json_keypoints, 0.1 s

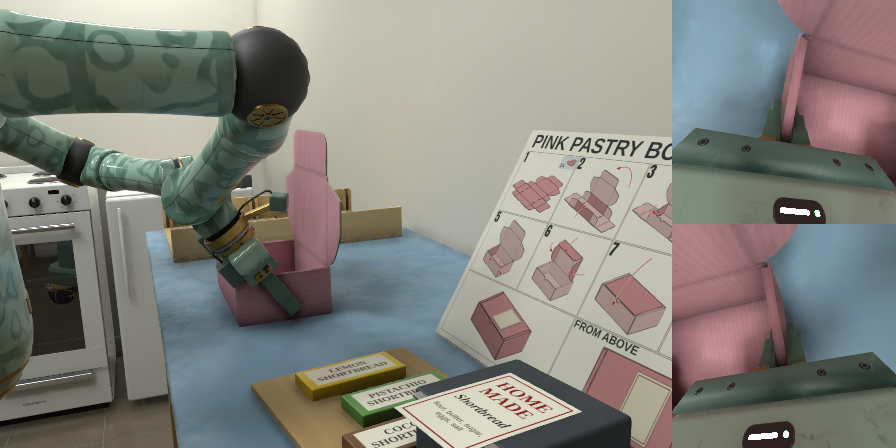R 487 -81 24, 56 -13 -82, -20 -98 2, 9. L 525 126 26, 58 -13 -81, -21 -98 0, 9. Base. Camera 122 -868 317, 49 85 -20, 86 -50 -4
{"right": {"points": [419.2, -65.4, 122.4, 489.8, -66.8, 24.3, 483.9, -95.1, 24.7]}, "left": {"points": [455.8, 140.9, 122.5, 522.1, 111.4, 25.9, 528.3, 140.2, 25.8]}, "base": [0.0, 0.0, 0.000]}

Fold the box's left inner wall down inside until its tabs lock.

{"right": {"points": [415.4, -64.2, 150.0, 490.5, -57.8, 53.7, 481.2, -104.1, 55.0]}, "left": {"points": [456.1, 142.1, 150.2, 520.6, 102.7, 53.8, 531.0, 151.1, 53.6]}}
